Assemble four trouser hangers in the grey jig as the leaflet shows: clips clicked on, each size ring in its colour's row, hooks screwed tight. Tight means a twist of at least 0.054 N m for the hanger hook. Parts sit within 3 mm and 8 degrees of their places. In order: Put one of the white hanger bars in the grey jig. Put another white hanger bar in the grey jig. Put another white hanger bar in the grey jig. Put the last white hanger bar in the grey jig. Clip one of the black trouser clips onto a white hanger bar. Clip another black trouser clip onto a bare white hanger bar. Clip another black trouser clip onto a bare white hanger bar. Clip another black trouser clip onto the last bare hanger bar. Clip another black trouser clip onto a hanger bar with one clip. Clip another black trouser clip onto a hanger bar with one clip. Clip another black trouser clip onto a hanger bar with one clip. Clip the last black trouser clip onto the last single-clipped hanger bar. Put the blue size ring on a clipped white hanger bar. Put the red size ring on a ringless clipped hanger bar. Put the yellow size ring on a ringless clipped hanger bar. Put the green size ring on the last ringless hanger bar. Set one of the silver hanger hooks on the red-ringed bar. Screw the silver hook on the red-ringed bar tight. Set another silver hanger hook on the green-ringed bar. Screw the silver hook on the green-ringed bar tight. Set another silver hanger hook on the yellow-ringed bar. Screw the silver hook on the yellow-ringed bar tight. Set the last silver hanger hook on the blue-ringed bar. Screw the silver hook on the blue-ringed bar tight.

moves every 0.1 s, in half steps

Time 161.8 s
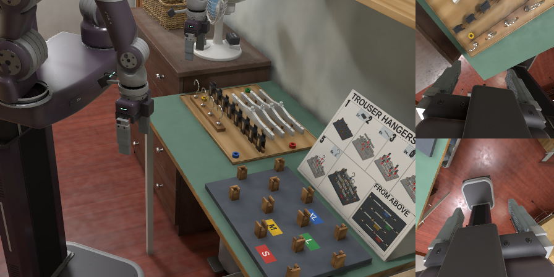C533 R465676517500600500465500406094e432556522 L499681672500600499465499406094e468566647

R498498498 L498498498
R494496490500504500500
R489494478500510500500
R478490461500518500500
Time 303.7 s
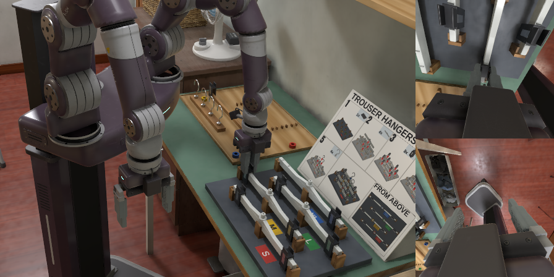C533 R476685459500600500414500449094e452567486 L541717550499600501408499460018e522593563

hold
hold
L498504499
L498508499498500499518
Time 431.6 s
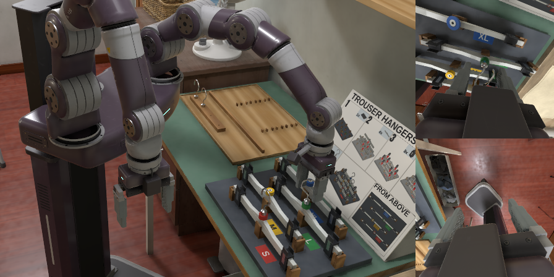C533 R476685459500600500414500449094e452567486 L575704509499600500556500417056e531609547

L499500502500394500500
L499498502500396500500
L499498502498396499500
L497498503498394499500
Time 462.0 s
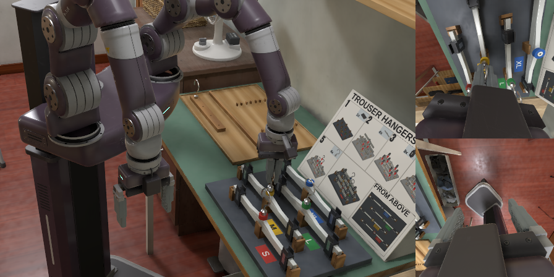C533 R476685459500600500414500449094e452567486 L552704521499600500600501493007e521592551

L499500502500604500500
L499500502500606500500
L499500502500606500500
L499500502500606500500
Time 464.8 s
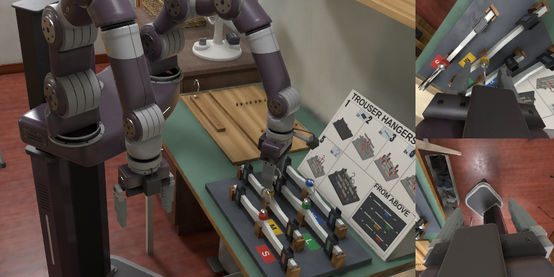C533 R476685459500600500414500449094e452567486 L552704521499600499550501587056e521592552

L497498501500492500500
L497498501500456500500
L499498502500418500500
L499498502500398500500
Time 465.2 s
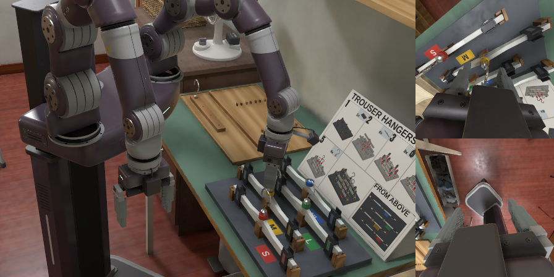C533 R476685459500600500414500449094e452567486 L552704521499600499521501598056e521592552

L499498502500394500500
L499498502500394500500
L499498502500396500500
L499498502500396500500
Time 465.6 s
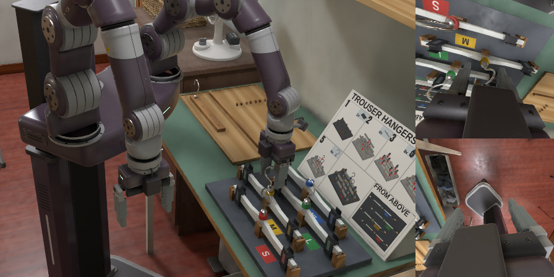C533 R476685459500600500414500449094e452567486 L552704521499600499454500589056e521592552

L499500502500394500500
L499500502500394500500
L499498502500396500500
L497498501500396500500
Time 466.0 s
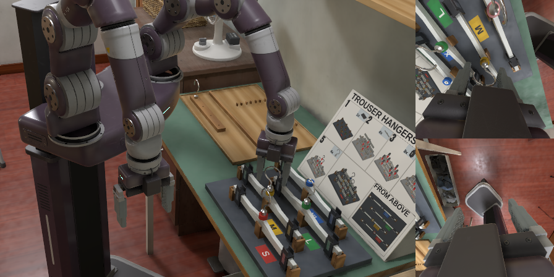C533 R476685459500600500414500449094e452567486 L553704521500600500405500531056e521592552

L497498501500394500500
L499498502500394500500
L499498502500396500500
L499498502500396500500
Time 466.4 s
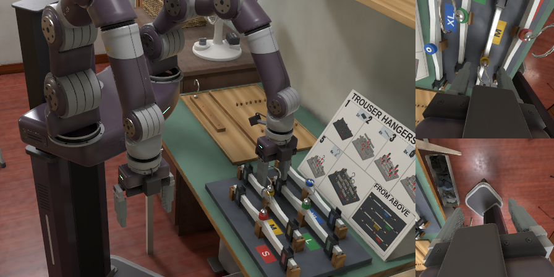C533 R476685459500600500414500449094e452567486 L552704521500600500416500446056e520592551

L499498502500394500500
L499500502498394499500
L499500502498396499500
Re499500502 L499498502500396500500e506496496
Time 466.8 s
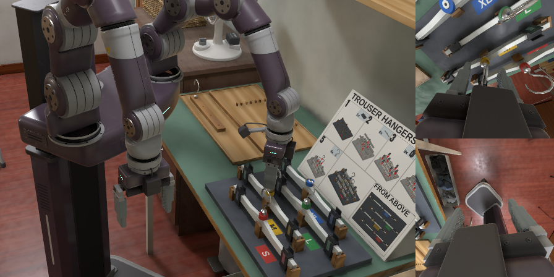C533 R476685459500600500414500449094e452567486 L552704521500600500478500403056e520592552

L499498502500394500500
L497498501500394500500
L497498501500396500500
L499498502498396499500
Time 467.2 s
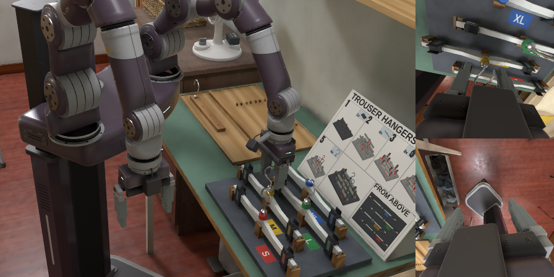C533 R476685459500600500414500449094e452567486 L552704521499600501553501415056e521592551

L498498504498394499500
L498498504500394500500
L499500502500394500500
L499500502500396500500
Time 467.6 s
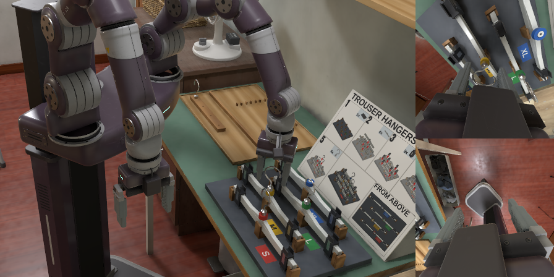C533 R476685459500600500414500449094e452567486 L552704521499600500597501478056e521592551

L497498501500396500500
L497498501500396500500
L499498502500402500500
L499498502500438500500
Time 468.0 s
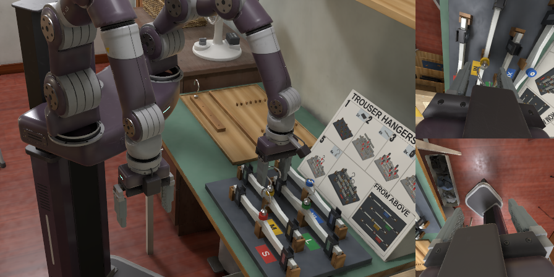C533 R476685459500600500414500449094e452567486 L552704521499600500586501551056e521592551

hold
L499498502499496497500
L499498502499500497460
L497498501500502500460
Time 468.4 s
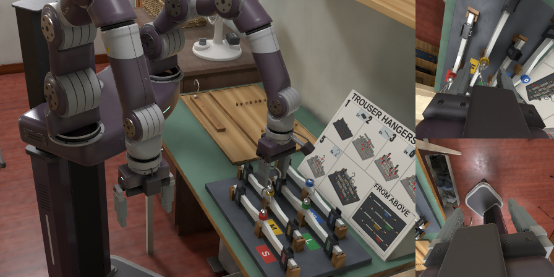C533 R476685459500600500414500449094e452567486 L552704521499600500580501560056e521592551

L499498502500500500460
L499500502500500500483
hold
hold
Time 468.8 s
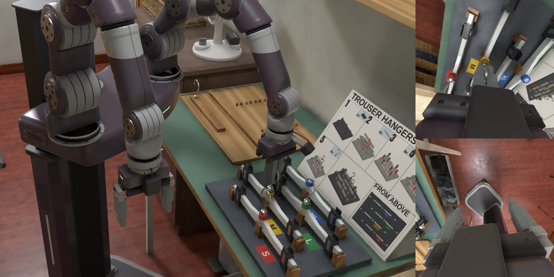C533 R476685459500600500414500449094e452567486 L552704521499600500581501559007e521592551

hold
hold
L499500502500542500500
L499500502500586500500
L499500502500602500500
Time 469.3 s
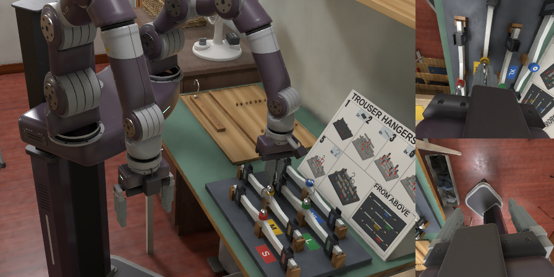C533 R476685459500600500414500449094e452567486 L552704521499600500597501523007e521592551

L499500502500604500500
L499500502500604500500
L499500502500604500500
L499500502500602500500
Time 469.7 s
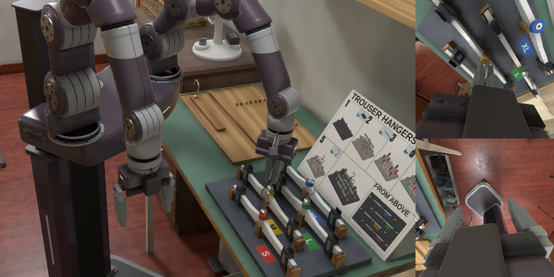C533 R476685459500600500414500449094e452567486 L552704521499600500590500457007e521592551

L499500502500602500500
L499500502500604500500
L499500502500604500500
L499500502500604500500
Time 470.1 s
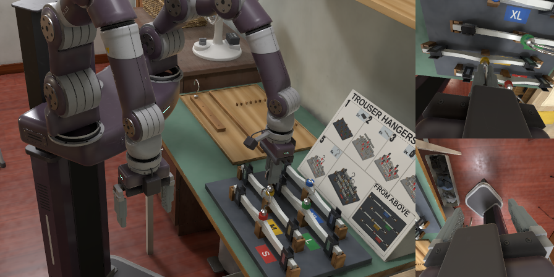C533 R476685459500600500414500449094e452567486 L552704521499600500526500403007e521592551

L499500502500604500500
L499500502501604498500
L499500502501604498500
L499500502500604500500
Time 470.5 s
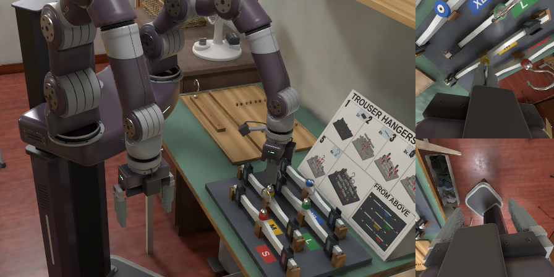C533 R476685459500600500414500449094e452567486 L552704521500600500451500413007e521592551

L499500502500600500500
L499500502500584500500
L499500502500564500500
L499500502500544500500
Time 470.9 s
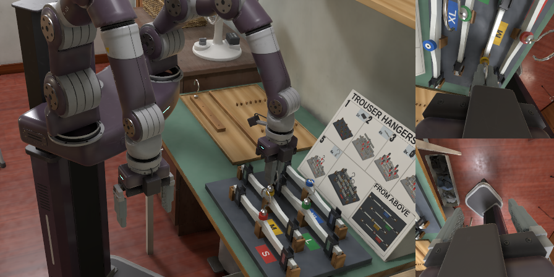C533 R476685459500600500414500449094e452567486 L552704521499600500412499452007e521592551

L499500502501530498500
L499500502501520498500
L499500502500512500500
hold
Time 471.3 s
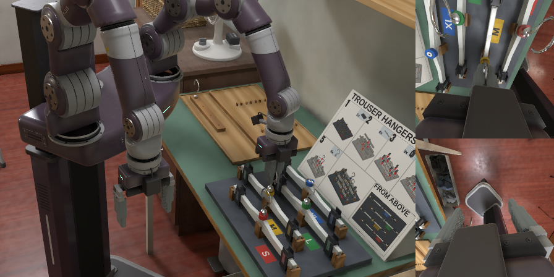C533 R476685459500600500414500449094e452567486 L552704521499600500407500463007e521592551

hold
L499500502500504500521
hold
hold
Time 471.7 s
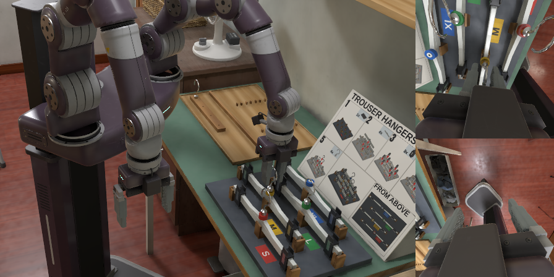C533 R476685459500600500414500449094e452567486 L553704521499600500407499464028e521592551

hold
L497494501
L497478501
L499460502
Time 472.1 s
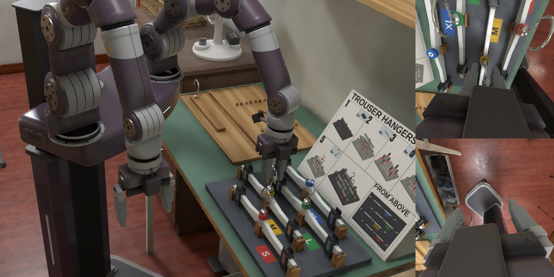C533 R476685459500600500414500449094e452567486 L552701521499600500407499464028e520591552

L499446502
L498438505
L496426523
L493424545
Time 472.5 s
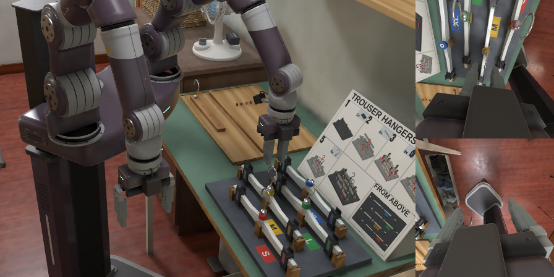C533 R476685459500600500414500449094e452567486 L552688524500600500407500465028e516583556

L487440573
L483466596500498500500
L482488608
L483502611
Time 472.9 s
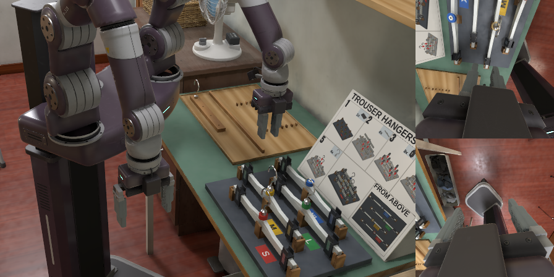C533 R476685459500600500414500449094e452567486 L549681541500600499407500464028e510573569

L481510610
L481514610
L480516612
L478516611
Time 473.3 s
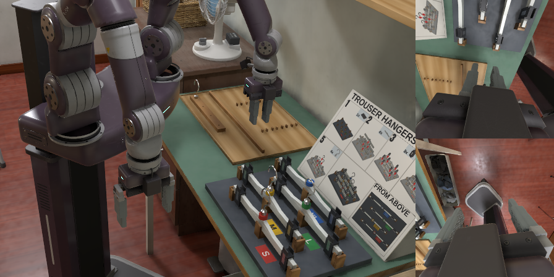C533 R476685459500600500414500449094e452567486 L546685567500600498407499464028e508570580

L477516610
L477516610503498499500
L473518608
L471516608
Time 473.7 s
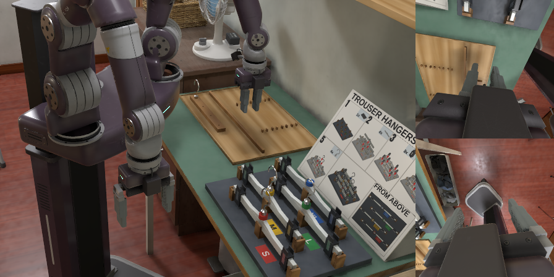C533 R476685459500600500414500449094e452567486 L541688590500600498407500463028e507569591

L468516609
L467516608
L463516606
L461516605504498502500
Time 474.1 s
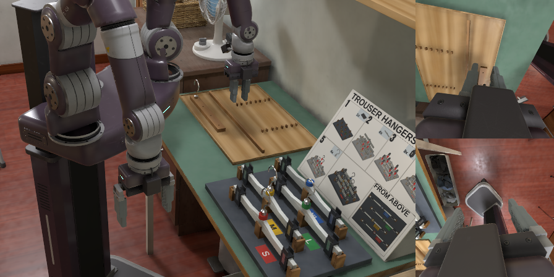C533 R476685459500600500414500449094e452567486 L534692612501600498407500463028e506571602

L459516605
L457518606
L455516605
L454516602
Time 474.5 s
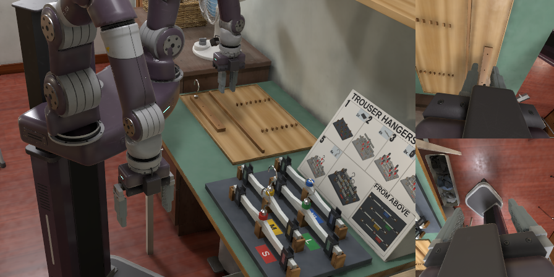C533 R476685459500600500414500449094e452567486 L526695634501600498407500462028e504573615

L450516600
L448516600504498502500
L448516600
L448516600
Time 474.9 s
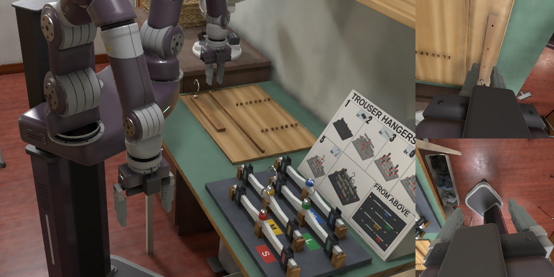C533 R476685459500600500414500449094e452567486 L516699654501600498408500461028e500578629

L448516600
L448516600
L451520594504498502500
L455522585
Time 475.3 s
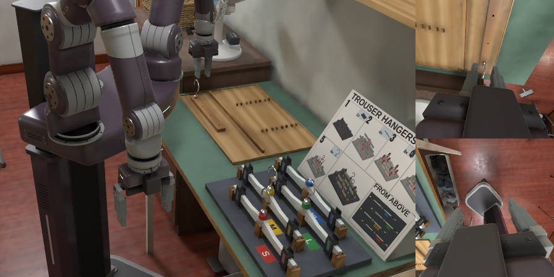C533 R476685459500600500414500449094e452567486 L507703675501600499408500461028e494584642

L467524559
L481524533
L492516512
hold
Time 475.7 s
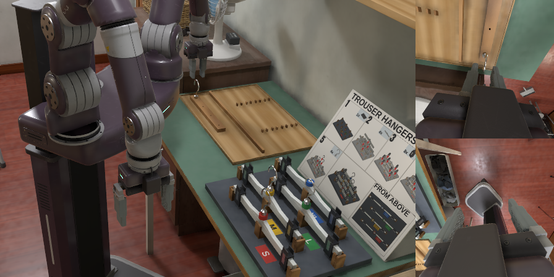C533 R476685460500600500414500449094e452567486 L503707681500600499408500461028e492589648

hold
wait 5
L499498497
hold
hold
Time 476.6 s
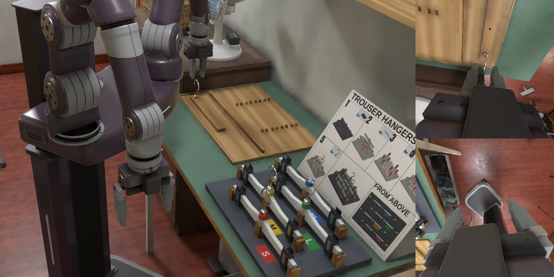C533 R476685459500600500414500449094e452567486 L503707681500600500408500461028e492589648

L498512499
L500528500498498499500
L500542500
L499550497
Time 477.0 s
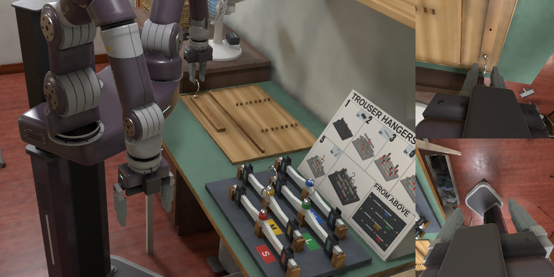C533 R476685459500600500414500449094e452567486 L503713681500600499408500460028e493594651

L499546497
L499536497
L500520500
L499508497
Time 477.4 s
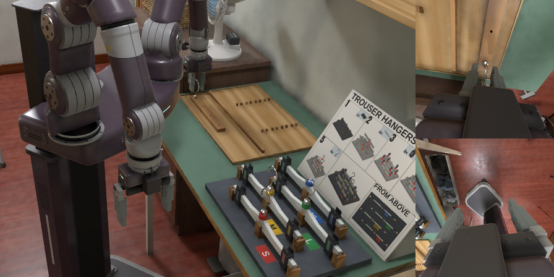C533 R476685459500600500414500449094e452567486 L503721681500600499408500460028e494600654

hold
hold
hold
L500498500500500500472
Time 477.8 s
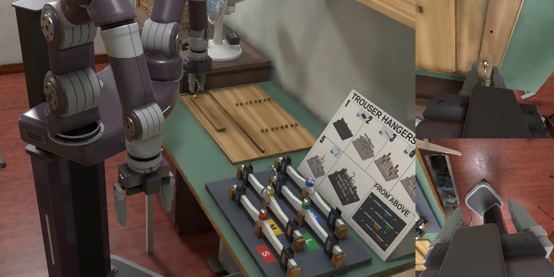C533 R476685459500600500414500449094e452567486 L503721681501600499408500460026e494600654

hold
hold
hold
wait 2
L499478497
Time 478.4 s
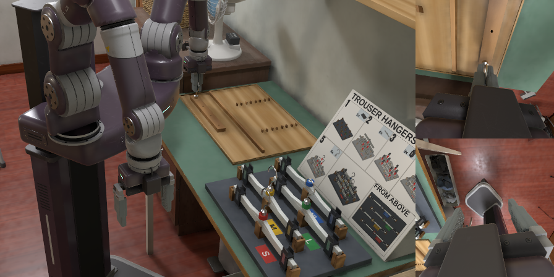C533 R476685459500600500414500449094e452567486 L503721681500600499408500460007e494600654

L501458492
L514442469
L530440443500500500500
L543452420
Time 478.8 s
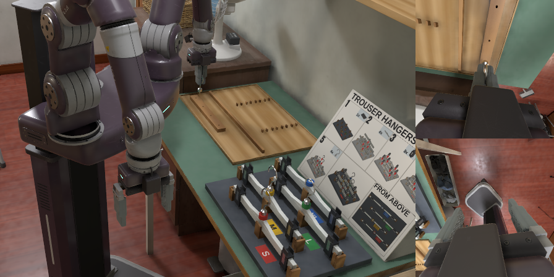C533 R476685459500600500414500449094e452567486 L506711675501600500408500460007e495590647

L552470405
L557482398
L555488398
L555490398
